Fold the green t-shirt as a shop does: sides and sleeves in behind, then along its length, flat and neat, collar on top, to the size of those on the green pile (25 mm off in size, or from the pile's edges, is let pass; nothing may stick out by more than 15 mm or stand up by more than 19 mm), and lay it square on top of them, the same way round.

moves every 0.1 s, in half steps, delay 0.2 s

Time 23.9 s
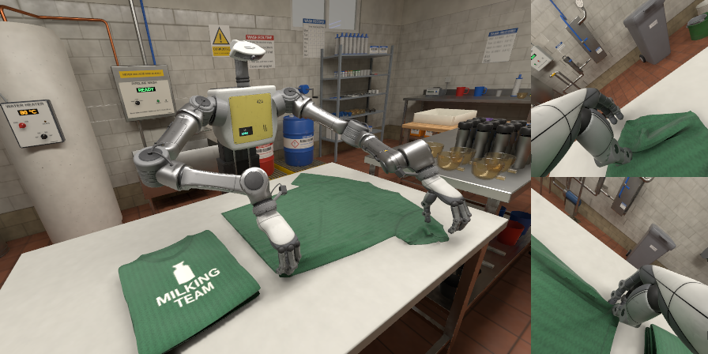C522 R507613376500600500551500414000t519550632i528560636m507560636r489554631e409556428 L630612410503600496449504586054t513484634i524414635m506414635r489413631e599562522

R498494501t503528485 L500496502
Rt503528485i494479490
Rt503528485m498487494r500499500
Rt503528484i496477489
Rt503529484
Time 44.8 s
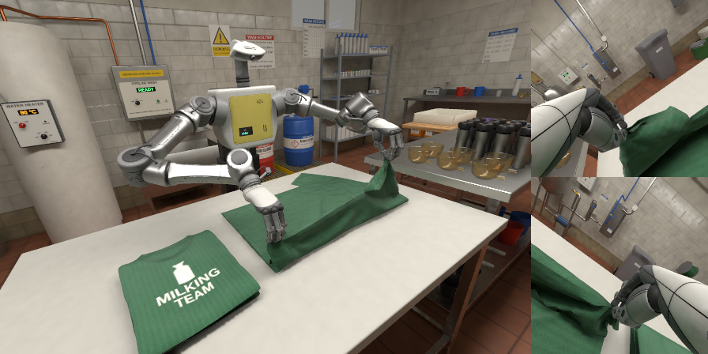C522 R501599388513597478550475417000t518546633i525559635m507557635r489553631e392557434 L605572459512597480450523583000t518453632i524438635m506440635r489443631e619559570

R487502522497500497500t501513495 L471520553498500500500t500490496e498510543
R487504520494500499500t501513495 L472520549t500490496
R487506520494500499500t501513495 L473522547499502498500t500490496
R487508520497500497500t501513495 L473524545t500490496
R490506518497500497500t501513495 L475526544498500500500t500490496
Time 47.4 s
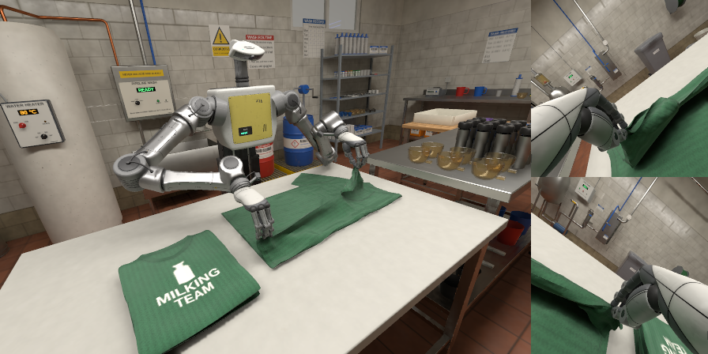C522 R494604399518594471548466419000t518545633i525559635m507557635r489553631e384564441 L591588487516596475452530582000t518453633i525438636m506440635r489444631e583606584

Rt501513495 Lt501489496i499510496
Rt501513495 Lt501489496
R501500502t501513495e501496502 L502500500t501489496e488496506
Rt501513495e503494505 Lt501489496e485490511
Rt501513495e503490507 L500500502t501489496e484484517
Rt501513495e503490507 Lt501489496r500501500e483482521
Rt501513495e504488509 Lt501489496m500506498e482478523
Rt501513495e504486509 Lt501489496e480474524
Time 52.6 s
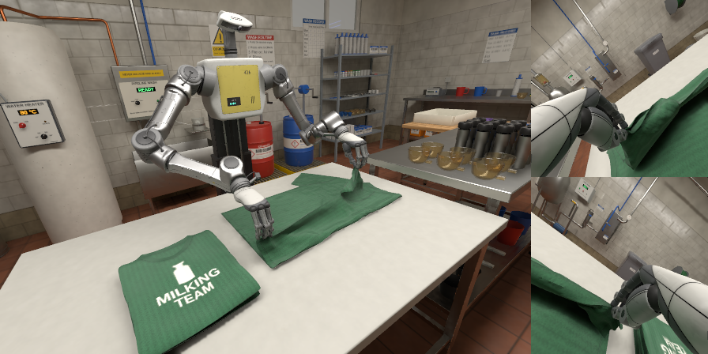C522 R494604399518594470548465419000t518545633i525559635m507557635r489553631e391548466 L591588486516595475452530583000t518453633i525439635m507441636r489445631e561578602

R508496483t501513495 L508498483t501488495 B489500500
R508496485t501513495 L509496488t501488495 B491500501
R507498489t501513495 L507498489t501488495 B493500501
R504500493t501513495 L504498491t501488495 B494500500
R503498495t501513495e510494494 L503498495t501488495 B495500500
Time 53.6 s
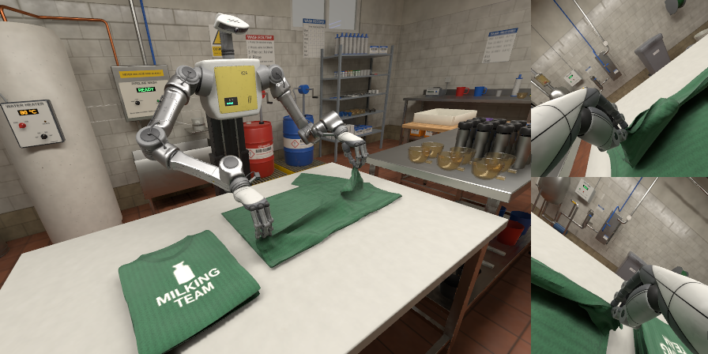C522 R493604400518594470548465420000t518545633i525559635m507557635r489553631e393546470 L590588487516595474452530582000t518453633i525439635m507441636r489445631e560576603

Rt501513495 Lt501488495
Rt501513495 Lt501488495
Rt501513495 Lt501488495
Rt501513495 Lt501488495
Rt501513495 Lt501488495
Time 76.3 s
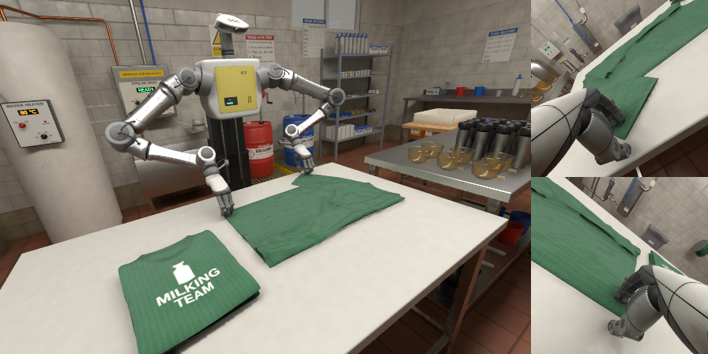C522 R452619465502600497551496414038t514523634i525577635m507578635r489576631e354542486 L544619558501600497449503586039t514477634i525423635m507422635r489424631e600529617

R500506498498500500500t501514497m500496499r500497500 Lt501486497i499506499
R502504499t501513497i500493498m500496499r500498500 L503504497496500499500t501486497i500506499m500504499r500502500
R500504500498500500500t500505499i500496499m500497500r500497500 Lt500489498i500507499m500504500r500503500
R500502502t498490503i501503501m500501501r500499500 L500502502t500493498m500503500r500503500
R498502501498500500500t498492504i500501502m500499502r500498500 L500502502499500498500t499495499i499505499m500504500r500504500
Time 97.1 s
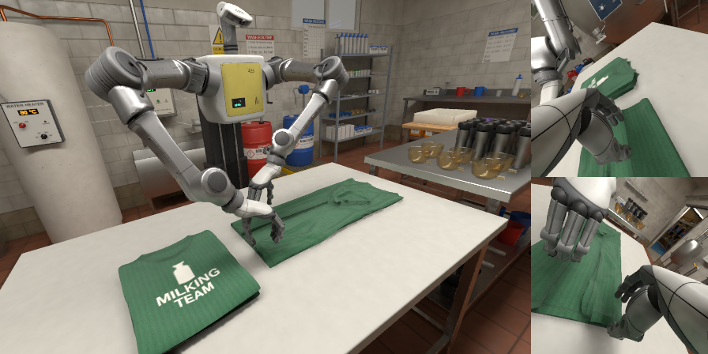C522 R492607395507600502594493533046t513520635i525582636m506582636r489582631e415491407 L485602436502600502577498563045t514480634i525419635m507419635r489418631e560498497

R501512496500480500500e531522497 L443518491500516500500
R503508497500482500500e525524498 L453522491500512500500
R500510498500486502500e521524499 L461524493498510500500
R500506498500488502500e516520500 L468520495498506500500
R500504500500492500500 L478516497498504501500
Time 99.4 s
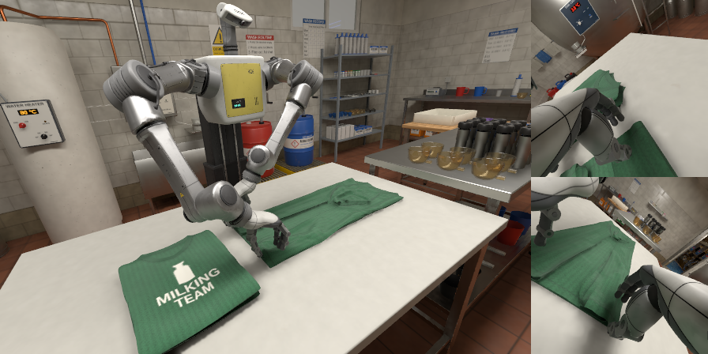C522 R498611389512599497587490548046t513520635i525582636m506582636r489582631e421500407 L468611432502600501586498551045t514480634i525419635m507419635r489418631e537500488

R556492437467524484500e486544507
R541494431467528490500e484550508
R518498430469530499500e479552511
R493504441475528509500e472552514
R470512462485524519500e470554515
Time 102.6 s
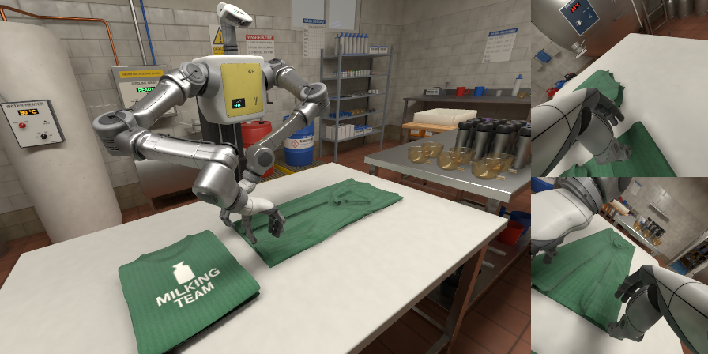C522 R492601393506600504586493551046t513520635i525582636m506582636r489582631e397526418 L468611432502600502586498551045t514480634i525419635m507419635r489418631e549524498

hold
hold
R501500504 L501498504e497512503
R501504504 L501500504e496520507
R501512502 L501506504e494522507
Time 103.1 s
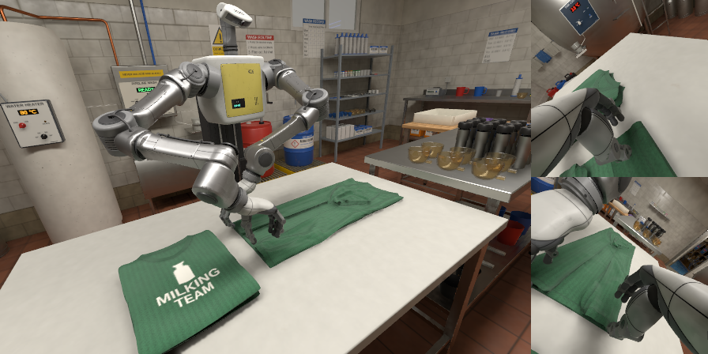C522 R492601393506600504586493551046t513520635i525582636m506582636r489582631e397526418 L468611432502600501586498551045t514480634i525419635m507419635r489418631e549526499

R500520502 L499508504e492520506
R499528504 L499512504e491518504
R501532504 L501514502
R501534502 L501516504
R501534502498500501500 L501516504
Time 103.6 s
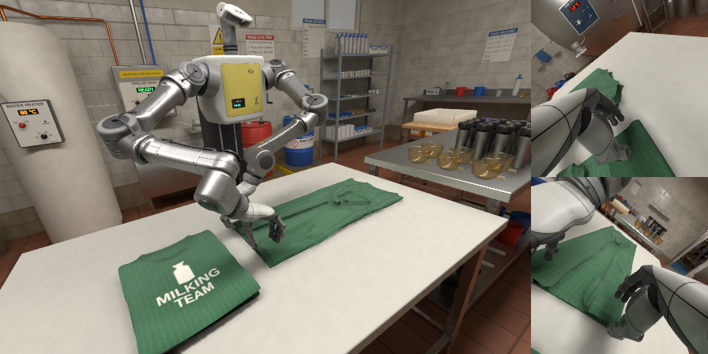C522 R492609393506600504586493551046t513520635i525582636m506582636r489582631e399530418 L469614432502600501586498551045t514480634i525419635m507419635r489418631e549531501

R501534504 L501516504
R499532504 L501514502
R499530504 L499512504
R499524504 L499508504
R499516504 L499506504
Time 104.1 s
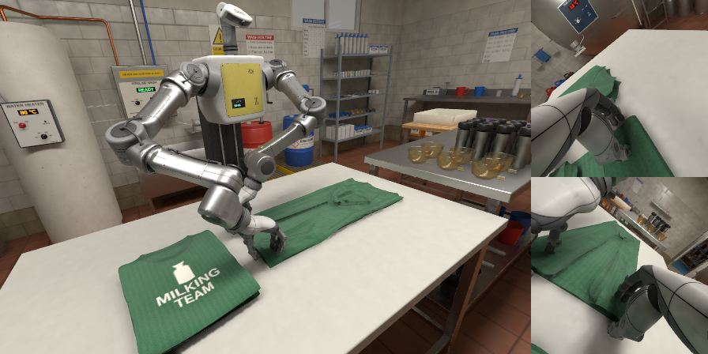C522 R492617393505600503586494551046t513520635i525582636m506582636r489582631e402535420 L469618432502600501586498551045t514480634i525419635m507419635r489418631e547533502

R501508502 Le493516504
hold
Rm500499500 L501506502500500500500
hold
Rt500501500
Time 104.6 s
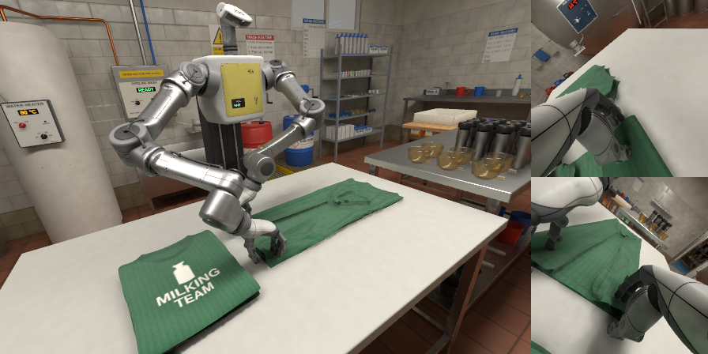C522 R492618393505600503586494551046t513519634i525582636m506582636r489582631e403536420 L469619432503600501586497551045t514480634i525419635m507419635r489418631e546535502

Rt500503500i500498500m500498500r500498500 Lt500498500i500501500m500502500r500501500
Rt500505499r500495500 Lt500496500m500501500r500504500
R503506505t501510498i500495499m500497499r500494500 L503504505t501491499i500503500m500501500r500505500
R503506505502500499500t501515498i499492499m500496499 L505504505t501496500i500502500m500502500r500502500
R503506505t501512498r500497500 Lt500498500i500501500m500501500r500502500
R501504504500500498500t500511498i499493499m500496500r500497500 L503504505t500493499i500503500m500503500r500503500
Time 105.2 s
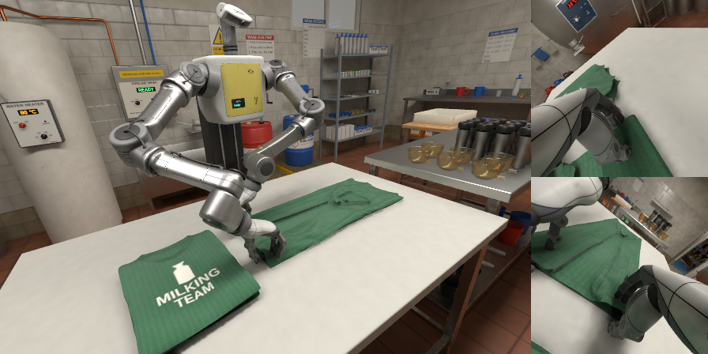C522 R493619393505600503586494551037t515526633i525578635m506579635r489577631e403537420 L469619433503600502586497551041t514477634i525421635m507420635r489422631e547535502

R499504504t500509498i499492499m500495500r500496500 L503504505t501487497i499507499m500504499
R499504504500500500500t500508498i500492499m500495500r500496500 L503504507t501483497i499509499m500505499r500503500
R501504502t499506499i500493499m500496500r500496500 L503504507500500500500t501485497i499507499m500505499r500503500
R501504502500500500500t499505499i500494499m500496500r500496500 L503502505t500490498i500505499m500504499r500503500
R501502504t499504499i500495499m500497500r500497500 L503502505t500493498i500505499m500505499r500504500
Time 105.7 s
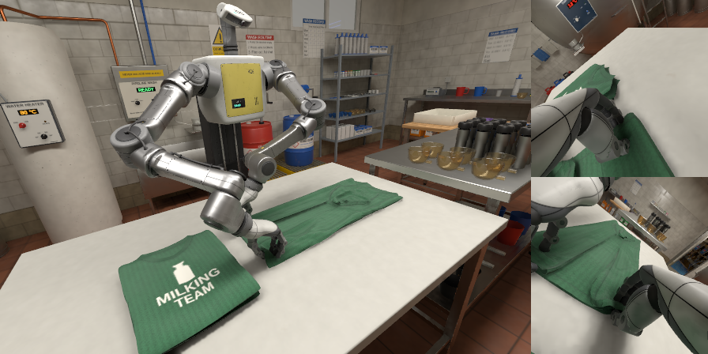C522 R494619394507600504585492551013t517541631i524569634m506572634r489571631e404537421 L470619433503600502586497551022t516465632i524429634m507425634r489426631e548535503

R499502504500500500500t499505499i499495499m500497500r500497500 L503500505t499494499i500504499m500504500r500504500
R501502504500500498500t499505499i499495500m500497500 L503500505t499495499m500503500
Rt499505499r500498500 L505500505t499495499i500503500m500503500r500503500
R501502504503500497500t499505498i500495499m500497500r500497500 L505500505498500501500t499495499i500503500m500503500r500503500
R501504504t500506498i500495499m500497500r500497500 Lt499495499i500504500m500503500r500503500
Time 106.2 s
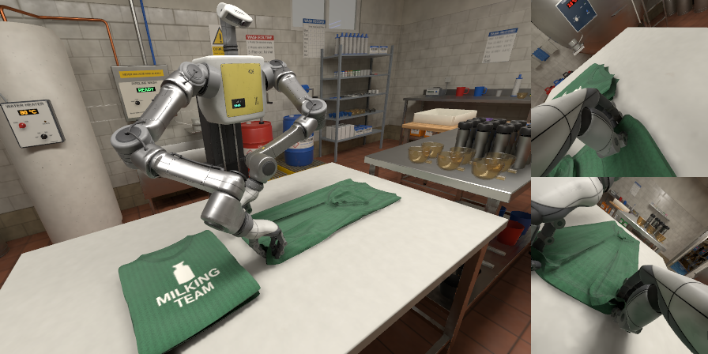C522 R494619394509600505585490551006t518543631i524564634m506567634r489567631e403538421 L471619434503600502586497551009t517458631i524434633m507431634r489431631e549535503

R503504505501500496500t500507498 L503500505500500502500t499495499i500504499m500503500r500503500
R503502505501500496500t500507498m500497500 L505500505500500502500t499495499i500504499m500503500r500503500
R503502505503500497500t500507498i500496499r500498500 L505502505500500502500t499494499i500505499m500504500r500503500
Rt500508498i500495499 L505502505500500502500t500494498m500504499
R503502505502500499500t500508497m500497499 L504502507500500502500t500494498i499506499r500503500
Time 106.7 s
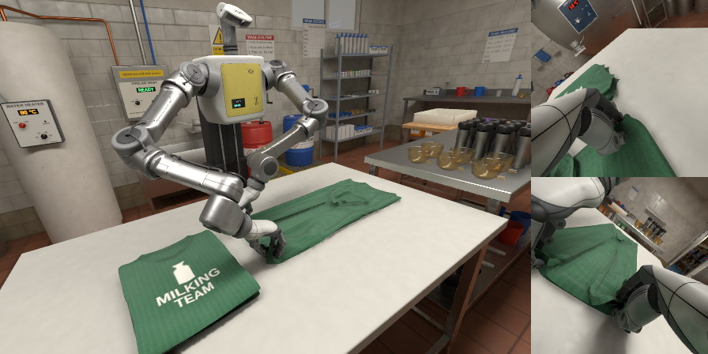C522 R495619395512599507585486551004t518544631i524562634m506564634r489563631e404539422 L472619434501600501586499551004t518455631i524436634m507434635r489436631e550536504

R503502505503500497500t500509497r500499500 L504502507t500493498m500504499
R503502507t500509497i499494498r500499500 L505502505500500502500t500493498i499506498
R503502507500500498500t500509497 L505502505t500492498i499506498m499504499r500502500
R501502504t500509497m500497499r500499500 Lt500492497i499507497m499505498
Rt500509497 Lt500492497i499507498
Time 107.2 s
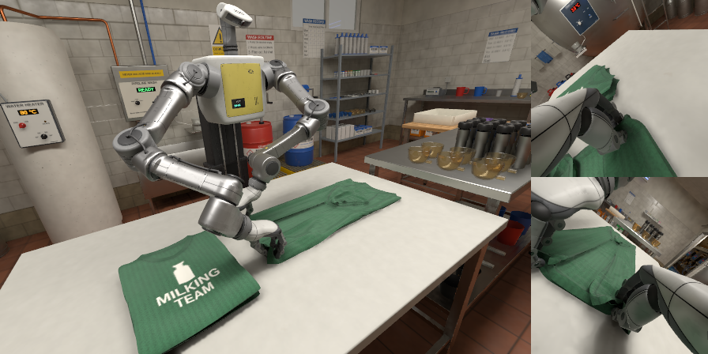C522 R496619395514599509585483551003t518544632i525562634m506564634r489561631e404540422 L472619434500600500586500551003t518455631i524437635m507435635r489438631e551536505

Rt500509497 Lt500492497r500502500
Rt500509497 Lt500492497
Rt500509497 Lt500492497
Rt500509496 Lt500492497
Rt500509496 Lt500492497
Rt500509496 L501502504t500492497
R501498504t500509497 L503498505t500492497
R503492505t500509497 L503492507t500492497
R505480505498500501500t500509497 L506480508t500491497
R508466508497500503500t500510497 L508468510t500491497i500508497
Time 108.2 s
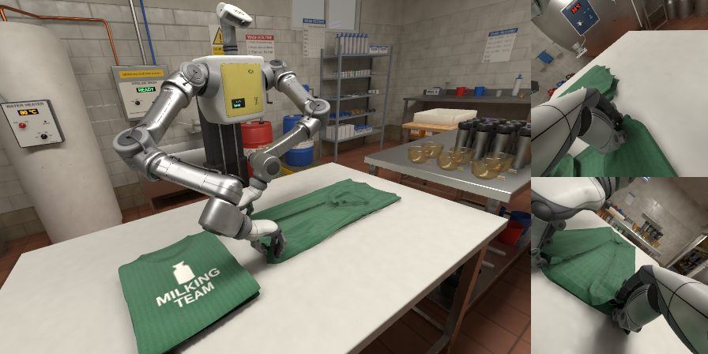C522 R496619395515598509584483551002t518544632i524562634m506563634r489560631e404540422 L473618435500600500586500551002t518455632i524437635m506436635r489440632e552536505

R514456511497500505500t500510496r500499500e499472485 L513458513498500500500t500491497
R517454514497500505500t500510496e504470484 L517454514t500491497m500505499
R522452513497500503500t500510496i499493498m500497499 L521454517500500502500t500491497
R523454518499500504500t500509497 L523456518t500490497r500501500
R525454518497500505500t500509497 L524456520499500504500t500490496m500505498
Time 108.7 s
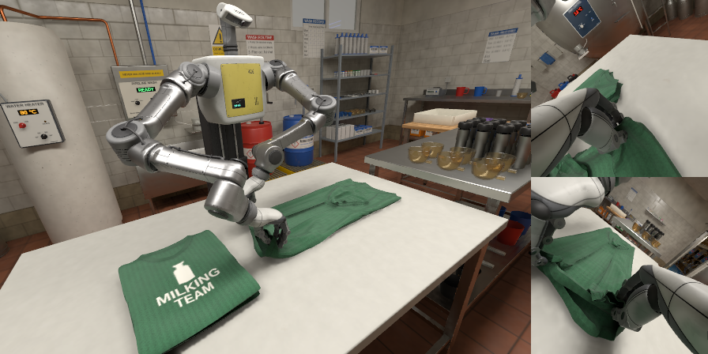C522 R500609398511599506585487551002t518544632i525562634m507563634r489560631e402533419 L476608437500600499586501551002t518456632i525438634m506437635r489440632e560531507

R528456519497500505500t500510497 L526456520t500489496r500502500
R532456522497500503500t500510496m500496499 L531458524500500502500t500489496i498508498
R534458522497500503500t500510496r500499500 L533460524500500502500t500489496
R537460525497500503500t500510496i499492498 L535462525t500489496
R539462528499500504500t500511496 L537464525500500502500t501489496m500505498
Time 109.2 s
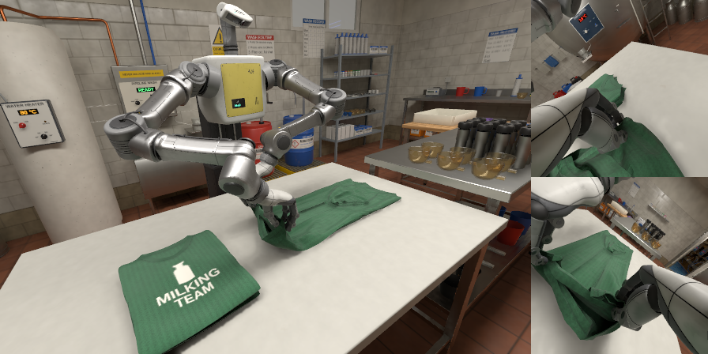C522 R507597402507600504586492551002t518544632i525562635m507563634r489559631e405528416 L484597442497600498586503551002t518456633i524438635m506437635r489442632e571525512

R537466525499500504500t500511496 L535468525500500502500t501488496
R532474522497500503500t501511496i499492497m499496499r500499500 L530474521500500502500t501488496
R523482516t501511496 L521482515500500502500t501488496i499508497m500505498
R512488509t501512496 L512488511t501488496i499509497m500506498r500501499
R505494505500500500500t501512496 Lt501488496
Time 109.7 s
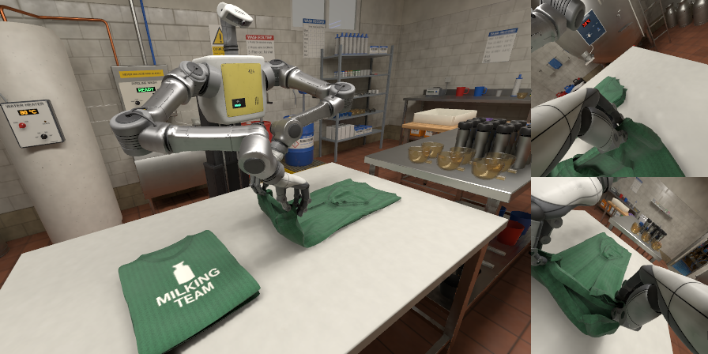C522 R516590407503600502586496551002t518544632i525561635m506562635r489558631e411526414 L492590447496600497586505551002t518456633i524438635m507437635r489442632e580521518

Rt501512496 Lt501488496r500501500
Rt501512496m500496498 Lt501487495m499506497r500502500
Rt501512495i499491497 Lt501487495i499510497
Rt501512495r500499500 L501498504t501487495
Rt501512495m500495498 Lt501487495
Rt501512496i498491497 Lt501487495
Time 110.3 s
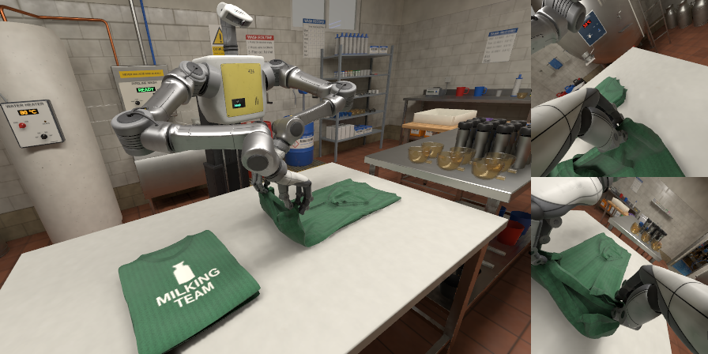C522 R516590407503600502586496551001t518544633i525562635m506562635r489558631e411526414 L493590448495600497586505551002t518456633i524438636m506438635r489443632e581520518

Rt501512496 Lt501487495m500507498
Rt501512496 Lt501487495
Rt501513495 Lt501487495
Rt501513495 Lt501486495i499510496
R501496504t501513495 Lt501486495
R505492505500500502500t501513495 L503494505t501486495
R508486508t501513495 L508486508t501485495
R515478514t501513495 L517476514t501485495
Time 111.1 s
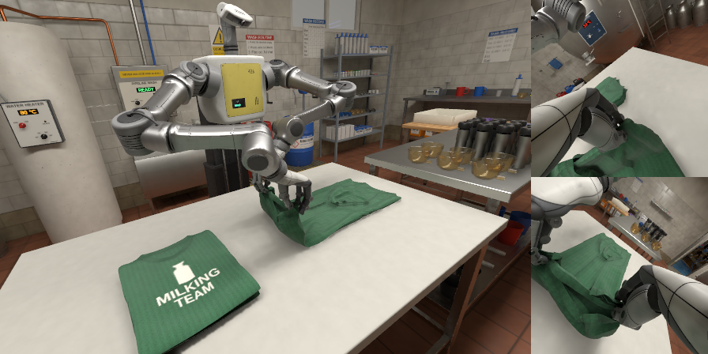C522 R517589408503600502586496551001t518544633i525562635m506562635r489557631e412526414 L493589448495600497586505551001t517456633i525439635m506438636r489443631e581520518

R524468520498500501500t501513495 L525470518498500501500t501485495m500507497r500501500
R533456524t501513495e531482489 L531460524t501485494r500502500
R541450528497500503500t501513495 L541452528500500502500t501485494i498510496e537452525
R543448528t501513495 L545448529500500502500t501485494
R544448533499500504500t501513495 L545448529500500502500t501485494
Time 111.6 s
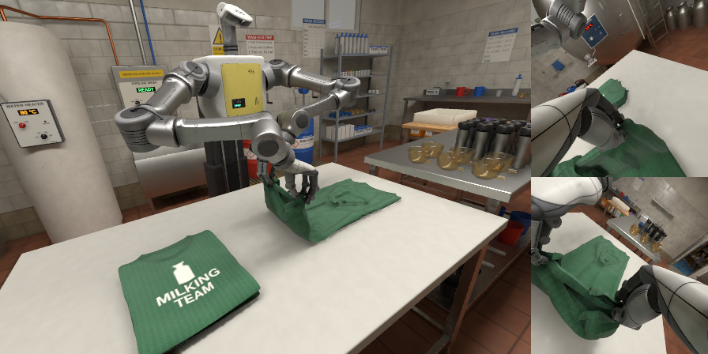C522 R524581412501600501586499551001t518544633i525562635m506562635r489557631e417522412 L500581452495600496586507551001t518456634i525439635m506438636r489444632e588513524

R544446531t501513495 L542448530500500502500t501485494
R544448531498500501500t501513495 L544450533500500502500t501485495
R544448531497500503500t501513495 L544450533500502502500t501485495
R546450533497500503500t501513495 L546450531500500502500t501485494
R548450534497500503500t501513495 L546452531499500504500t501485494
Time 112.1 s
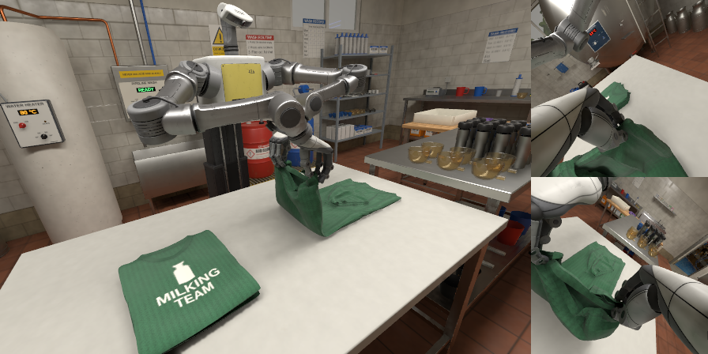C522 R535568419498600499586502551001t518544633i525562635m506562635r489557631e428518410 L512567460493600495586509551001t517456634i525439635m506439636r489445632e598501535

R548452534t501513495 L546452533t501485494
R546452533498500501500t501513495 L546454533t501485494
R544456533497500503500t501513495 L544458533500500502500t501485494
R537462527t501513495 L537462527t501485494
R530470521500500502500t501513495 L528470521t501485494e511472533
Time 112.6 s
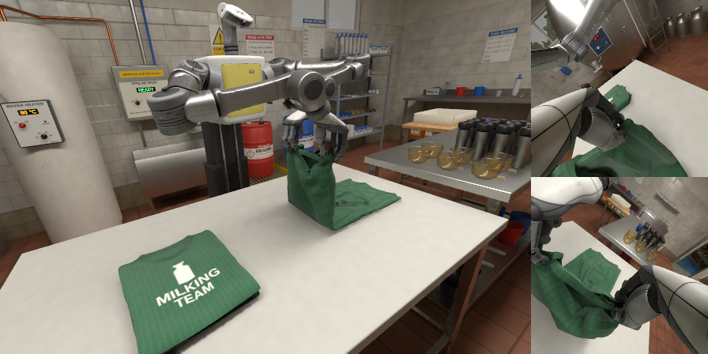C522 R547555427495600497586506551001t518544633i525562635m506562635r489557631e442512410 L524555468490599493585512551001t517456634i525439635m506439636r489445632e605490549

R519480515t501513495e530486503 L517480514502500500500t501485495e506480518
R510488509t501513495 L508488508t501485495e505490514
Rt501513495 Lt501485494
R497500503t501513495 L499500504t501485494
Rt501513495 Lt501485494
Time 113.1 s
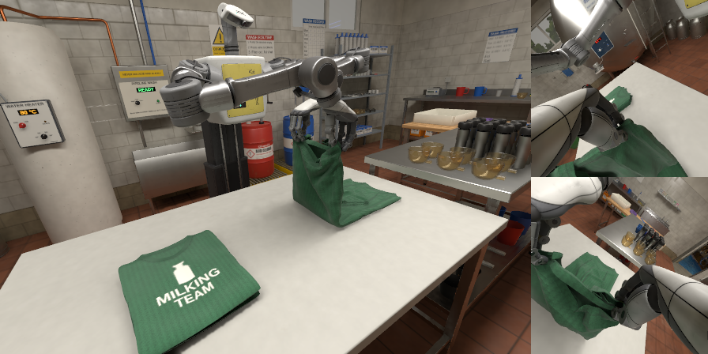C522 R552551431494600497586507551001t518544633i525562635m506562635r489557631e448510410 L529551471489599494585512551001t517456634i525439635m506439636r489445632e607485555

Rt501513495 Lt501485494
Rt501513495 Lt501485494
Rt501513495 Lt501485494
Rt501513495 L496500501t501485494m500507497
Rt501513495 Lt501485494
R498498500t501513495 Lt501485494
Rt501513495 L498498501t501485494
R498498501t501513495 Lt501485495
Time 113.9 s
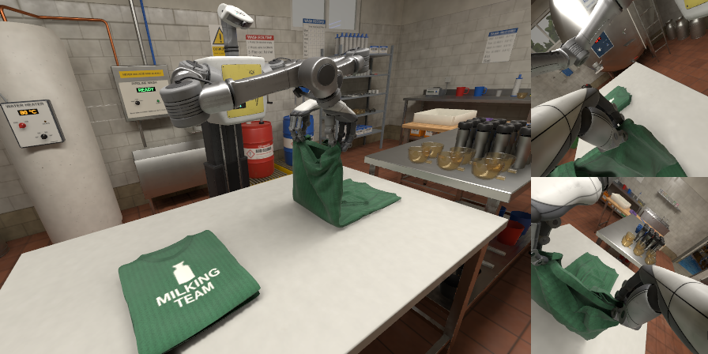C522 R552551431494600497586507551001t518544633i525562635m506562635r489557631e448510410 L529551471490599494585512551001t517456634i525439635m507439636r489445632e606485554

Rt501513495 Lt501485495
Rt501513495 Lt501485494
R494498501t501513495 L494500501t501485494
R488498497t501513495 L490500498t501485494 B501502502
R483498492500502500500t501513495 L485498494500502500500t501485494 B501503504
R480498489t501513495 L481498492498504500500t501485494 B502505507
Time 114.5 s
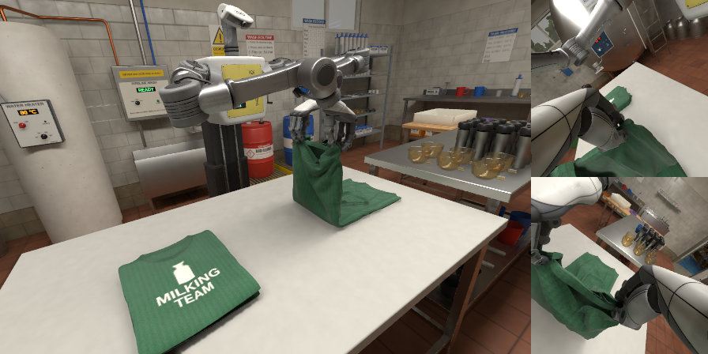C522 R552551430494600497586507551001t518544633i525562635m506562635r489557631e448510410 L528551470490599494585512551001t517456634i525439635m507439636r489445632e606486554

R472498487500504502500t501513495 L476498488498504500500t501485494 B502506508
R465498484500504502500t501513495 L471498485500504500500t501485494i498510497 B503508510
R458498478500506500500t501513495 L467498484500504500500t501485494 B503509512
R452498476500506500500t501513495 L461498481500506500500t501485494 B504511514
R449498474500506500500t501513495 L456500479500506500500t501485494 B504512515
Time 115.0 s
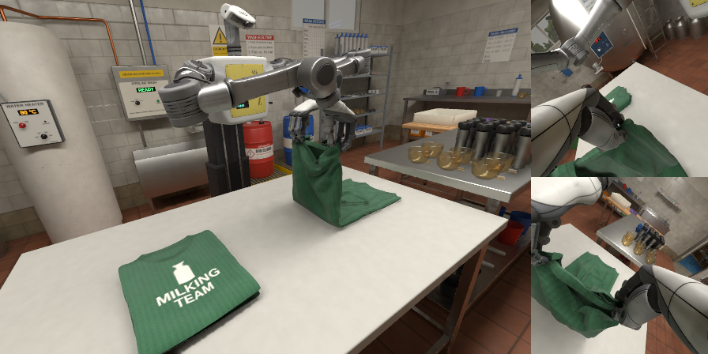C522 R552551430494600497586507551001t518544633i525562635m506562635r489557631e448509409 L528551470490599494585512551001t517456634i525439636m507439636r489445632e608486553

R445498471500506500500t501513495 L452498476498506501500t501484494 B504513516
R439498469500508500500t501513495 L450498476498508501500t501484494e479502450 B504513517
R436498467500508502500t501513495 L447498473500508500500t501484494 B505514518
R433498464500508502500t501513495 L443498470500508500500t501484494 B505515519
R431502463500508500500t501513495 L441500470500508500500t501484494 B505516520
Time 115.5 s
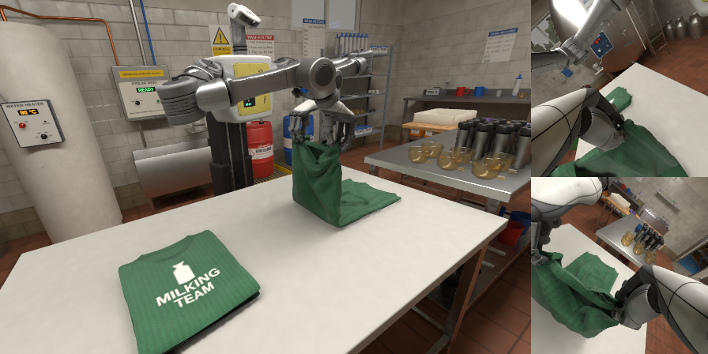C522 R551551430494600497586507550001t518544633i525562635m506562635r489557631e446506410 L528551470489599494586512550001t517456634i525439636m507439636r489445632e609487551

R431498463500508500500t501513495 L443498470498508500500t501484494 B505516521
R428496465500508502500t501513495 L441498472498508500500t501484494 B506516521
R428496465500508502500t501513495 L441496472498508501500t501484494 B506516521
R429498463500508500500t501513495 L439496469498508501500t501484494 B506516520
R431498463500508500500t501513495 L441498470500508500500t501484494e464502442 B505516520
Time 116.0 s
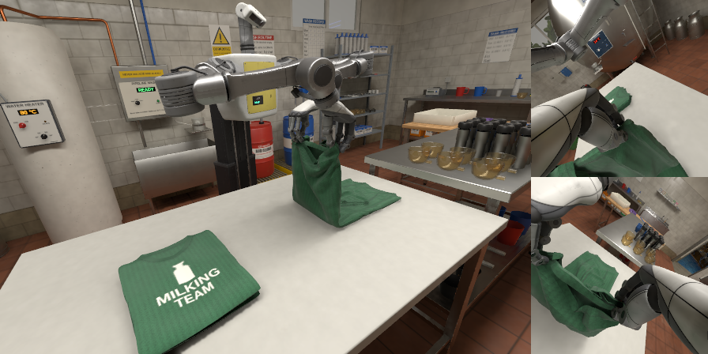C522 R550551429494600497586507551001t518544633i525562635m506562635r489557631e446502413 L527551469489599494586512550001t517456634i525439636m507439636r489445632e610489550

R432498466500508502500t501513495e437472508 L443498472500508500500t501484494e462500444 B505516520
R434498466500508502500t501513495 L444498475498508500500t501484494e464500451 B505515519
R439496469500508500500t501513495 L448496476498508500500t501484494e467504455 B505514518
R441498472500508500500t501513495 L452500476500506500500t501484494 B504513517
R445498473500506500500t501513495 L454498477500506500500t501484494 B504512516
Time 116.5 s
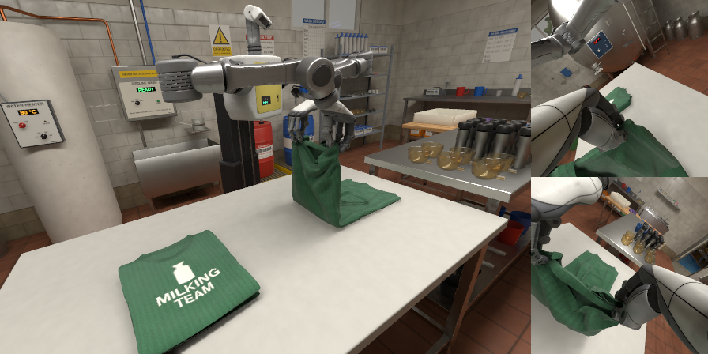C522 R550551429494600497586507550001t518544633i525562635m506562635r489557631e445494417 L527551469490599494586512550001t517456634i525439636m507439636r489445632e609489551

R451496474500506500500t501513495 L459498480498506500500t501484494 B504511514
R456498477500506502500t501513495 L463498483498504500500t501484494 B504510513
R461498481500504502500t501513495 L468498486500504502500t501484494 B503509511
R469498484500504500500t501513495 L474496488t501484494 B502508509
R474498490t501513495 L477498493498504500500t501484494 B502506507
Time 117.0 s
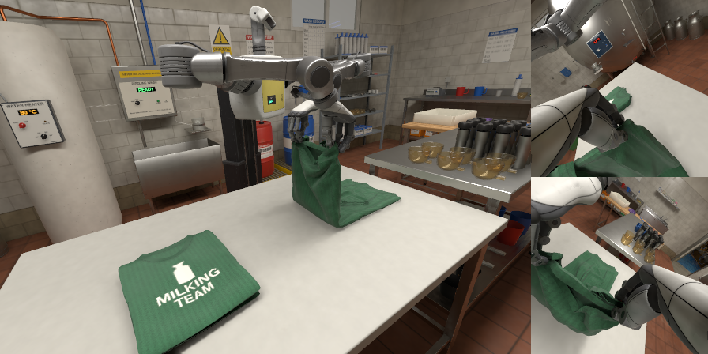C522 R550551429494600496586507550001t518544633i525562635m506562635r489557631e446487422 L527551469489599494586512550001t517456634i525439636m507439636r489445632e608491552

R479498493t501513495 L482498496t501484494 B502504506
R487498495t501513495 L488498497t501484494 B501502504
Rt501513495 Lt501484494
Rt501513495 Lt501484494
Rt501513495 L499498504500500500500t501484494
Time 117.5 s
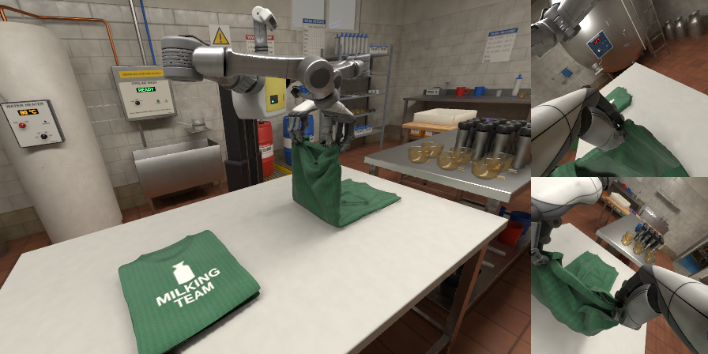C522 R550551428494600497586507551001t518544633i525562635m506562635r489557631e447484424 L527551469489599493586512550001t517456634i525439636m507439636r489445632e607491552

Rt501513495 Lt501484494
Rt501513495 Lt501484494
Rt501513495 Lt501484494
Rt501513495 Lt501484494
Rt501513495 Lt501484494
Rt501513495 Lt501484494
Rt501513495 Lt501484494
Rt501513495 Lt501484494
Rt501513495 Lt501484494
Rt501513495 Lt501484494
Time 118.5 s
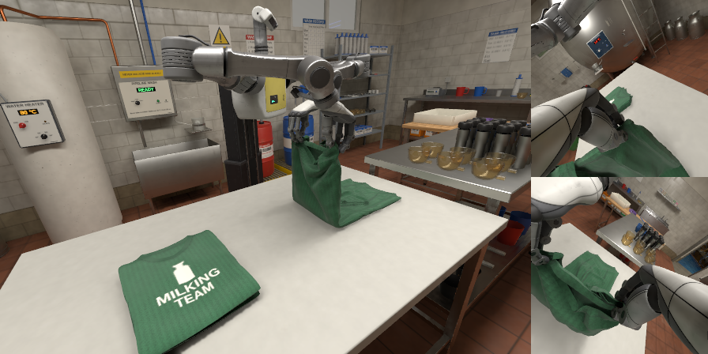C522 R550551428494600497586507551001t518544633i525562635m506562635r489557631e447484424 L527551469489599494586512550001t517456634i525439636m507439636r489445632e607491552

Rt501513495 Lt501484494
Rt501513495 Lt501484494
Rt501513495 Lt501484494
Rt501513495 Lt501484494
R501498504t501513495 L501498504t501484494
R504498507t501513495 L504500507t501484494
R510500511t501513495 L510500511t501484494
R515500514t501513495 L515502514t501484494
R521502517498500501500t501513495 L520504519500500502500t501484494
R526504520t501513495 L524506522t501484494
R533508526500500502500t501513495 L531508524t501484494
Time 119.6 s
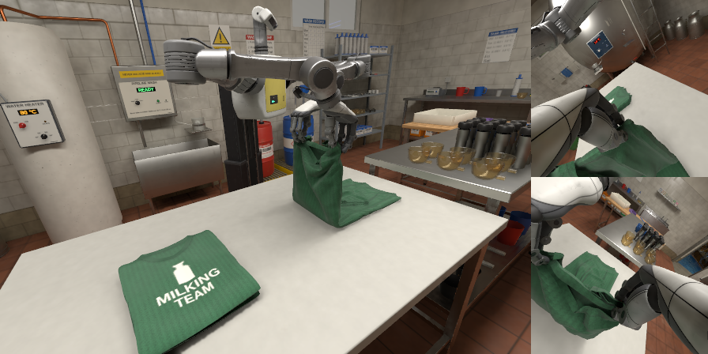C522 R553552430494600496586507551001t518544633i525562635m506562635r489557631e450487423 L530552471489599493586513550001t517456634i525439636m507439636r489445632e610492556

R536510529500500502500t501513495 L535510527500498502500t501484494
R540514532497500503500t501513495 L540514530t501484494
R544516533t501513495 L544518533498500501500t501484494
R548518534497500503500t501513495 L546520533498500501500t501484494e525516541
R546520533t501513495 L544524533t501484494
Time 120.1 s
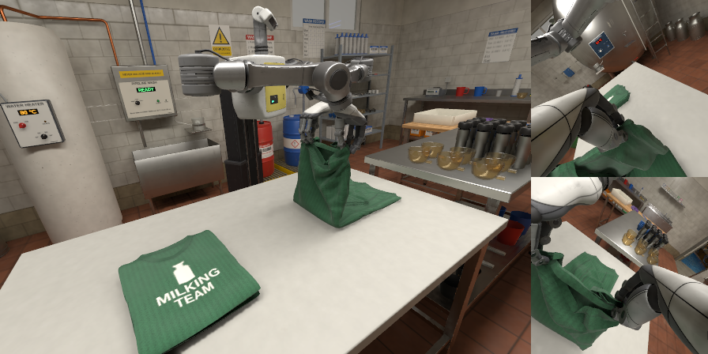C522 R565556438491599495586511551001t518544633i525562635m506562635r489557631e461495421 L542556478487599492585515550001t517456634i525439636m507439636r489445632e616496565

R544524533498500501500t501513495 L542526530500500502500t501484494
R540528530498500501500t501513495 L540530530t501484494
R539532528498500501500t501513495 L539532528t501484494
R539534528498498501500t501513495 L539536528500500500500t501484494
R539538528498500501500t501513495 L537540527500500502500t501484494
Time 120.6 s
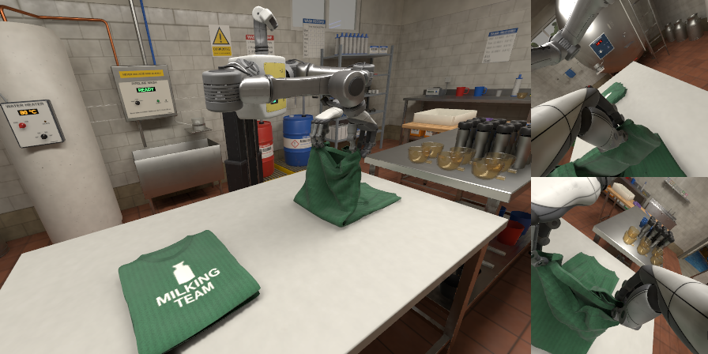C522 R576564445488599493585514550001t518544633i525562635m506562635r489557631e474506420 L553564485486599491585517550001t517456634i525439636m507439636r489445632e622502576

R539542528498500501500t501513495 L537542527t501484494
R537542527498500501500t501513495 L537542527t501484494e507528530
R535542527t501513495 L537542527500500502500t501484494e507528532
R535544527498500501500t501513495 L535542527t501484494e505530532
R537544527t501513495 L535544527t501484494e503532531
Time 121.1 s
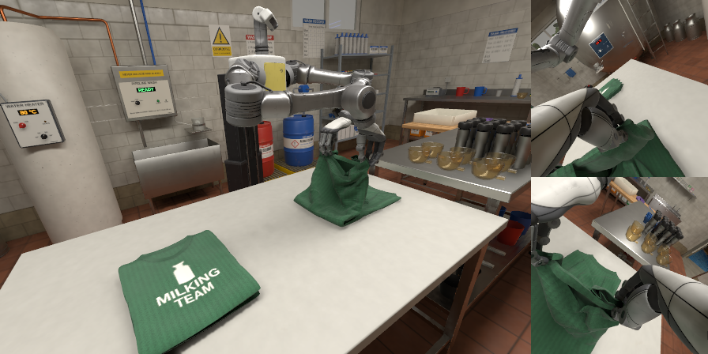C522 R585574451486599492585516551001t518544633i525562635m506562635r489557631e486515423 L562575491484598491584518550001t517456634i525439636m507439636r489445632e624510585

R539540528498500501500t501513495 L535542527498500500500t501484494e501532529
R537540525t501513495 L535540527498500501500t501484494e501532531
R537540525t501513495 L537540525t501484494e499530529
R535540527498500500500t501513495 L537540525t501484494e498530526
R535540527498500501500t501513495 L533540526500500502500t501484494e496532524
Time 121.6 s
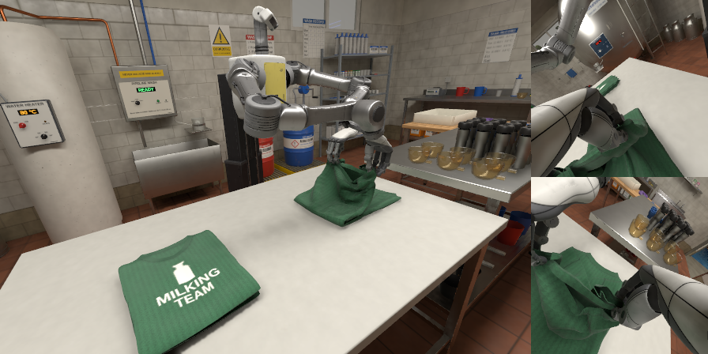C522 R595586457484598491584518550001t518544633i525562635m506562635r489557631e498524427 L571586497483598489584520550001t517456634i525439636m507439636r489445632e625518594

R533540526t501513495 L533540524t501484494e496530524
R533536524t501513495 L534538522t501484494e495528521
R530532521498500500500t501513495 L530532521t501484494e495522519
R525528518t501513495 L524528520500500502500t501484494e494520515
R519524515498500500500t501513495 L519524515t501484494
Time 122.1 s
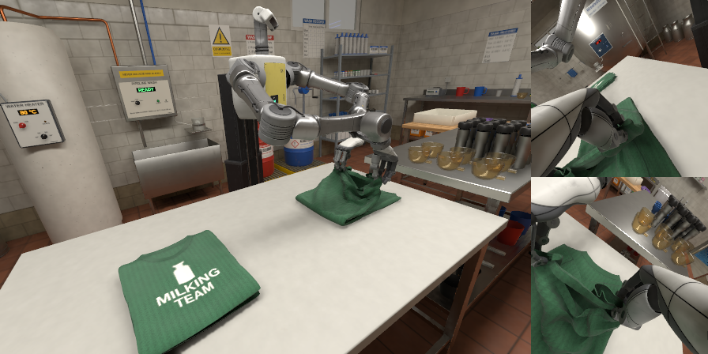C522 R604597463483598490584520550001t518544633i525562635m506562635r489557631e508531433 L580597503482598489584521550001t517456634i525439636m507439636r489445632e624525600

R516518512t501513495 L516520512t501484494
R512514511t501513495 L512514511t501484494
R506508508500500500500t501513495 L508510508t501484494
R503504505t501513495 L503504505t501484494
R503500505t501513495 L500500502t501484494
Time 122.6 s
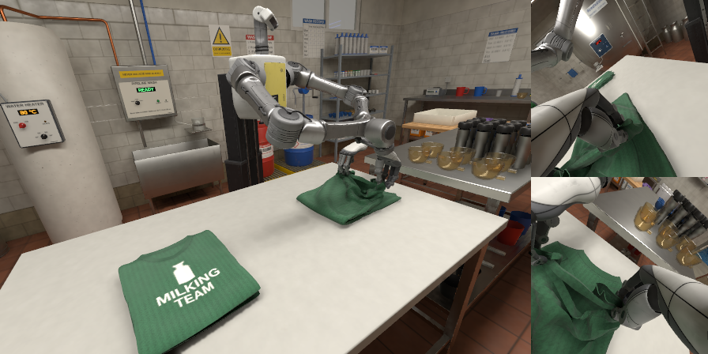C522 R608602466482598489584520550001t518544633i525562635m506562635r489557631e512534437 L585602506481597489584522550001t517456634i525439636m507439636r489445632e623528603

Rt501513495 L500500502498500500500t501484494
Rt501513495 Lt501484494
Rt501513495 Lt501484494
Rt501513495 Lt501484494
R498498501t501513495 Lt501484494
